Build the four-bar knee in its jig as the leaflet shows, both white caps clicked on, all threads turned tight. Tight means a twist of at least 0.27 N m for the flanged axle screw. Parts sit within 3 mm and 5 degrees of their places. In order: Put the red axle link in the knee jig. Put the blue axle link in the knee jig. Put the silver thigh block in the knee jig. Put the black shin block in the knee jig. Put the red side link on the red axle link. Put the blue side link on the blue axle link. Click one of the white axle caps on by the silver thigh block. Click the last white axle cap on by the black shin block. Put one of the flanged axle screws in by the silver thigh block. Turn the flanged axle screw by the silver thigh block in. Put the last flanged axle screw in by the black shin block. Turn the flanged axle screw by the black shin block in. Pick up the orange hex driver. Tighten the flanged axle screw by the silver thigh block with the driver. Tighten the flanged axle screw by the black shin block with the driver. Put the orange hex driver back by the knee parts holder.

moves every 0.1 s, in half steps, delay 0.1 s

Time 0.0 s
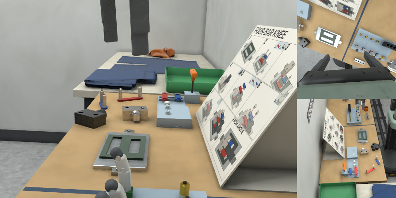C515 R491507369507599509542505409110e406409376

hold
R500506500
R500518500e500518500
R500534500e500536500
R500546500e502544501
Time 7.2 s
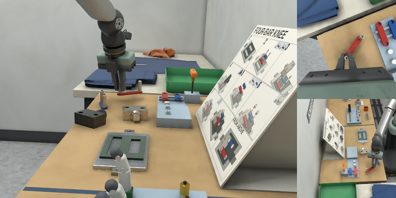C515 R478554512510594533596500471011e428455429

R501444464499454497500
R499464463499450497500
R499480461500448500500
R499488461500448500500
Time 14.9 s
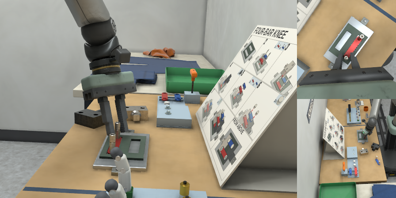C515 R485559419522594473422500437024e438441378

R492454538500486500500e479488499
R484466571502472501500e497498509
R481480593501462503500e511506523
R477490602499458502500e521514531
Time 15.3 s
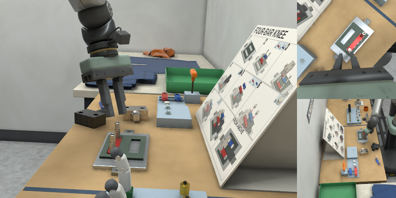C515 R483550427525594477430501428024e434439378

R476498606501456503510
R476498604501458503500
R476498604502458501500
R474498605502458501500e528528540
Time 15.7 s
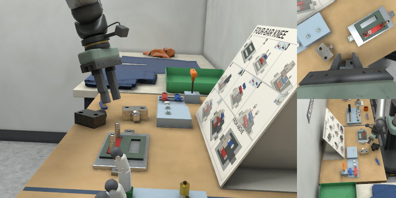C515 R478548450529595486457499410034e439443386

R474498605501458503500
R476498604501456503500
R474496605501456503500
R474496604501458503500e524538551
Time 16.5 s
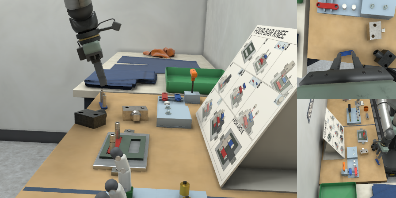C515 R467547493529595504515500401034e449458408

R494512521502490501500
R499510508
R499508502
R500506500500500500500
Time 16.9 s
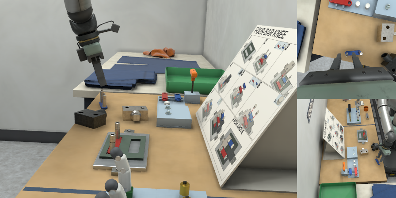C515 R465549501528596508526500404034e450461411

hold
hold
hold
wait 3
R500516500
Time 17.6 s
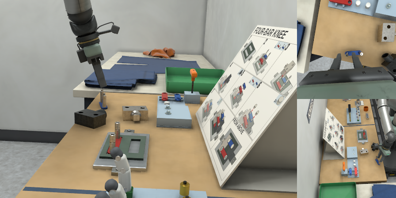C515 R465550501528596508526500404034e450461412

R501532498500502500500
R501542498
R500544500e513522511
R500534500
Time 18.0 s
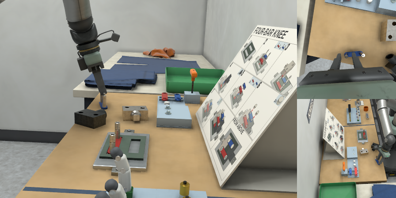C515 R465556500528596508526500403034e451463413

R500522500
hold
hold
R500500500500500500466
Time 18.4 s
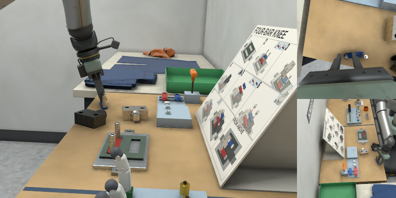C515 R465561501528596508526500403034e453466415

hold
hold
hold
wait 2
R501480496
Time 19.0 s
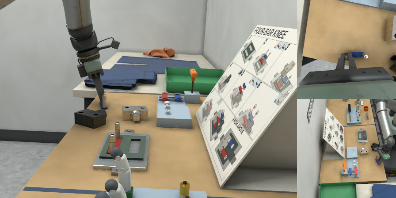C515 R465561501528596508526500403011e453466415

R504460489
R514452462499504502500
R524456434499508504500
R530468413498508506500e502466426
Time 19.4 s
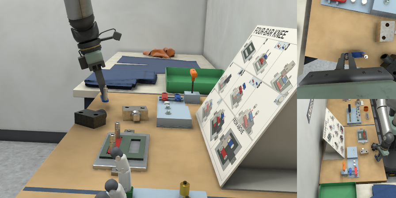C515 R467554497528596507524500403011e452461410

R533484406496508505500e505472423
R535492404496510505500e500474425
R534492404498510506500
R535492404498510506500
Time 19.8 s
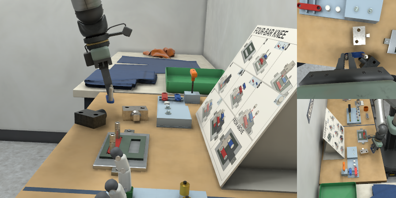C515 R475549474524597504517499401011e452454393

R535490404498510506500
R534490404498510506500e486482429
R534492402498510506500e485486431
R535492404498510506500e482488434
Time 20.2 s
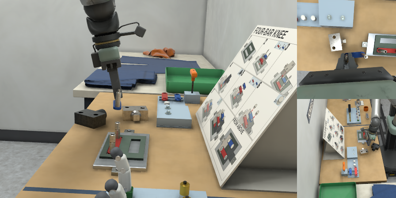C515 R482548455521598501510499401011e448449376

R535490404499510504500e481490437
R534492404498510506500
R535494406498510506500
R531510416499508504500
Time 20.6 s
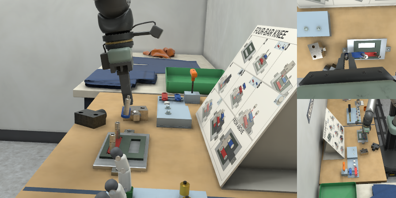C515 R490546431516599499501499400011e444446362

R524526428499506504500
R517534453499504504500
R508536477
R503530491498502499500e514514497
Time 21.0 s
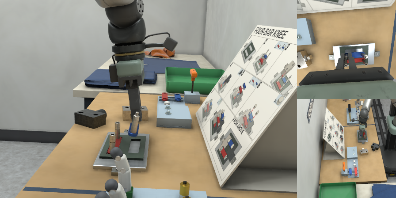C515 R495551417513599498497498400011e443448354

R501520496
R500512500
R499506502
R500504500
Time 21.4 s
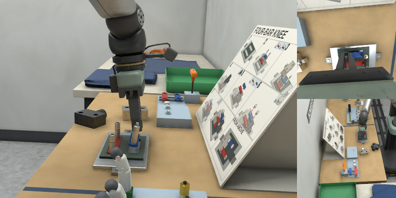C515 R496556417514599497497497400011e446450354

R500504500
hold
hold
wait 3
R501506498
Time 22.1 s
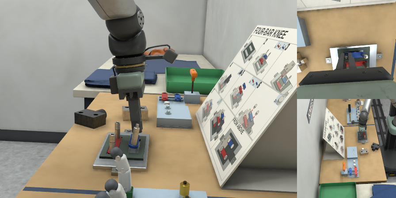C515 R496556417514599497497497400011e446450354

R501512498
R500510500500502500500
R501506503
R505502504
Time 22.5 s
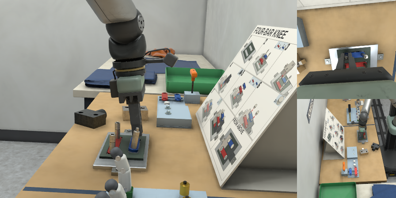C515 R496558416514599497496497400011e447451354

R505500504501500498500
R503500503501500492500
R501498503502500488500
R501498503503500486500
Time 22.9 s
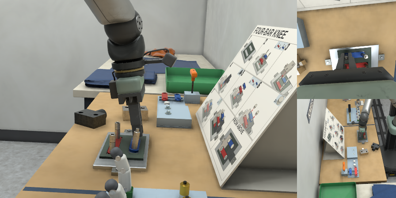C515 R496559417516599497496498400011e447450355

R501498503504500484500
R501498503501498485500
R499500502502498490500
R499502502503500492500
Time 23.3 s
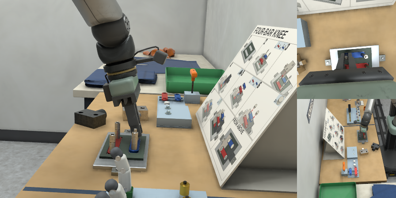C515 R496559417526597498496499400011e443446357

R500504500
R500504500
hold
R498502499
hold
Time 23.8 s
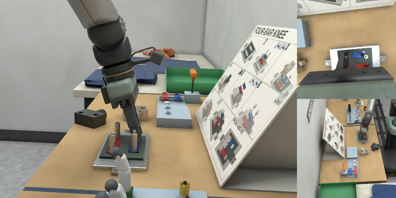C515 R496559417529596499496500400011e441445359

R498502499500500500500
R500502500
R500502500500500500513
hold
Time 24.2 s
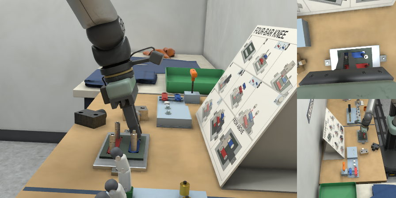C515 R495559417530595499496500400011e441445359

R500502500
hold
hold
R500492500
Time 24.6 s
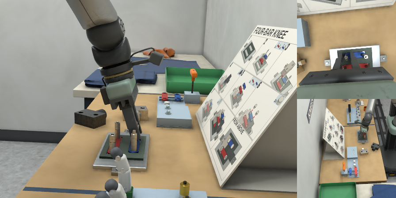C515 R495560417530595499496500400024e441445359

R500482500
R499464502
R499448508e476486489
R500434530500496500500
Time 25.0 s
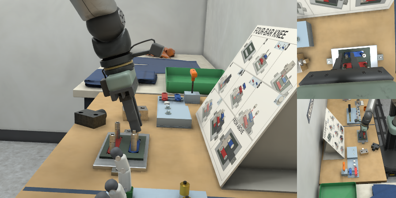C515 R495554417530595499496500400024e438443358

R500434553500494500500
R495462577499492502500
R496494592499488502540
R496518599500488500540
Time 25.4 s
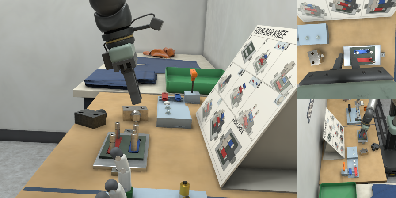C515 R495543431529596500501500400024e437442361

R494528596501488498540e556534557
R495532594500488500528e554540556
R496530586500490500500e545538557
R496524569501492498500
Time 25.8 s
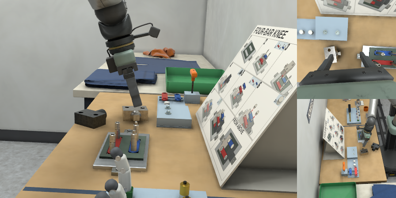C515 R494548449529596503510500400085e449449373

R497518548500494500500
R498512533502496501500
R500506523
R500504513500498500500
